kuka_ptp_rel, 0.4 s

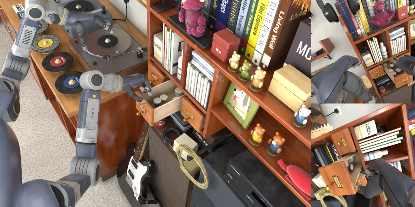R joints -51 55 0 73 -50 -88 6, 554 107 1144, 40 -44 -81, 90 34 26, 12, tips 15 27 124, 15 65 126, 6 43 74, -10 40 66, -21 39 60. L joints 66 77 -30 102 78 -93 25, 480 321 1305, 29 -31 -90, -95 0 -31, 96, tips 15 12 123, 21 -106 124, 4 -106 125, -13 -107 122, -28 -104 102. Torso joints 655. Camera 137 -603 2017, 36 56 -74, 84 -54 0

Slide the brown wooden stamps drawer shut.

R: PTP_REL {A1 -1.24, A2 -16.64, A3 -3.66, A4 19.53, A5 2.32, A6 8.63, A7 -1.08}
R: GRIP(2.4)
R: SET_thumb({thumb_x 0.1, thumb_y 4.6, thumb_z 0.0})
R: SET_index({index_x 1.3, index_y -5.8, index_z 0.1})
L: PTP_REL {A1 -0.03, A2 -0.01, A3 -0.04, A4 -0.09, A5 -0.04, A6 0.04, A7 -0.06}
